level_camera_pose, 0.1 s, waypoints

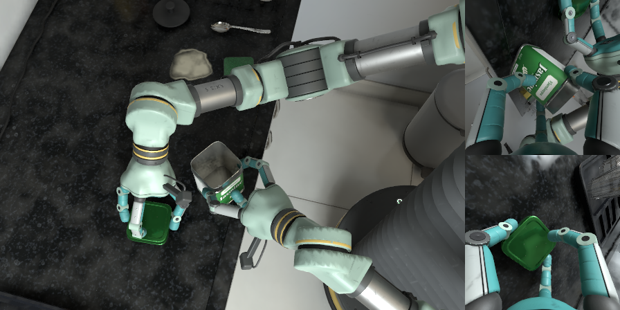R -168 845 226, -15 79 -59, -94 -31 -17, 63, tips 0 -53 146, 16 9 140, -35 31 146. L -8 807 289, -57 54 62, -82 -42 -39, 59, tips 0 48 146, 17 -10 141, -36 -25 146. Camera 880, -1 92 40, 100 1 0
R458711306485579441406469483063t500500500i500500500m500500500 L498702322443554562418458461059t500500500i500500500m500500500

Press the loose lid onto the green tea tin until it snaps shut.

R459700307491579439408470475048t500523497i499499500m515472494 L498703323443555561418458461044t500478496i498502499m522520493
